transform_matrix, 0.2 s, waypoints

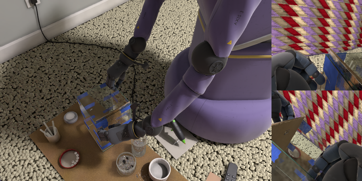R 532 129 245, 15 11 -98, 79 58 19, 0, tips 17 32 104, 26 44 105, 7 44 105. L 557 310 202, 46 -56 -69, -79 -61 -3, 16, tips 17 -25 105, 26 -56 107, 7 -56 107. Camera 457 747 942, -1 -65 -76, -100 2 0
right matrix: -0.590 0.793 0.153 0.532 0.808 0.580 0.106 0.129 -0.005 0.186 -0.983 0.245; gripper: 0.000; thumb: 0.017 0.032 0.104; index: 0.026 0.044 0.105; middle: 0.007 0.044 0.105
left matrix: 0.402 -0.793 0.458 0.557 -0.561 -0.608 -0.562 0.310 0.724 -0.031 -0.689 0.202; gripper: 0.016; thumb: 0.017 -0.025 0.105; index: 0.026 -0.056 0.107; middle: 0.007 -0.056 0.107

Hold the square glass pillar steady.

right matrix: -0.590 0.794 0.147 0.528 0.807 0.582 0.099 0.123 -0.007 0.177 -0.984 0.238; thumb: 0.020 0.057 0.092; index: 0.026 0.027 0.095; middle: 0.007 0.036 0.101
left matrix: 0.402 -0.793 0.457 0.559 -0.560 -0.608 -0.562 0.309 0.724 -0.030 -0.689 0.201; thumb: 0.016 -0.025 0.105; index: 0.026 -0.056 0.106; middle: 0.007 -0.056 0.106
